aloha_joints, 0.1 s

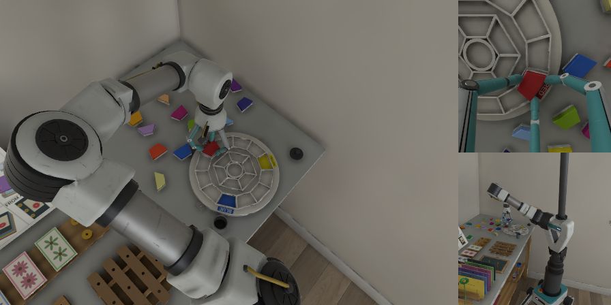R joints 139 34 85 109 -115 -66 -79, 50 -636 32, 0 1 -100, 50 -86 -1, 40, tips 0 -29 200, 22 13 200, -21 13 200. Torso joints 193. Base. Camera 178 -226 818, -20 -42 -88, -95 30 7
[2.431, 0.600, 1.482, 1.900, -2.007, -1.145, -1.383, 0.23, 0.000, -0.029, 0.200, 0.022, 0.013, 0.200, -0.021, 0.013, 0.200, 0.193, 0.000, 0.000, 0.000]

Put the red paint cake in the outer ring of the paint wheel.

[2.433, 0.599, 1.481, 1.905, -1.999, -1.138, -1.390, 0.22, 0.000, -0.029, 0.200, 0.022, 0.013, 0.200, -0.021, 0.012, 0.200, 0.192, 0.000, 0.000, 0.000]
